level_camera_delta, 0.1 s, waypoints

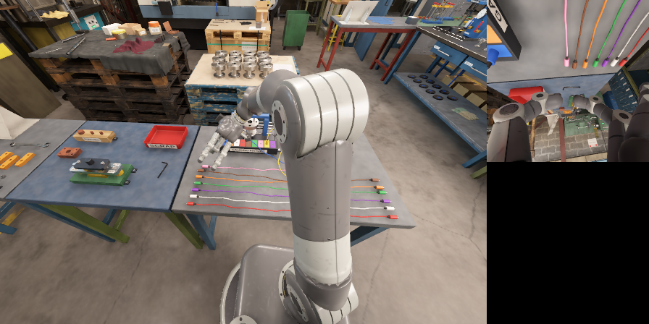R -137 535 527, -65 76 -6, -8 -15 -99, 16, tips 0 -21 158, 30 124 157, 0 18 160, -30 124 157. Base. Camera 676, 0 77 63, 100 0 0

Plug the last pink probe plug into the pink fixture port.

R457581496500500500501t500500500i500500500m500501500r500500500 B500500500
